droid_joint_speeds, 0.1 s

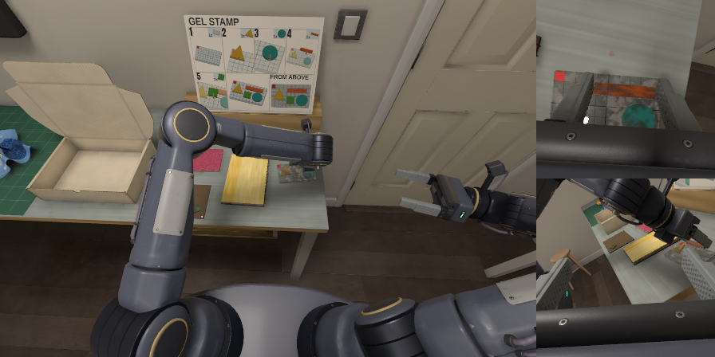R joints 66 26 20 105 47 90 58, 373 -298 210, 29 95 -7, 90 -30 -32, 110. L joints -14 69 36 80 85 -64 97, 578 -87 52, 55 7 -83, 14 -99 0, 62. Torso joints 478. Base. Camera 46 1 682, 58 3 -81, 5 -100 0

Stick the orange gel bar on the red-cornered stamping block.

[0.00, 0.00, 0.00, 0.00, 0.00, 0.00, 0.00, 0.00, 0.01, 0.07, -0.04, -0.01, -0.06, 0.05, 0.05, 0.46, 0.000, 0.000, 0.000, 0.00]
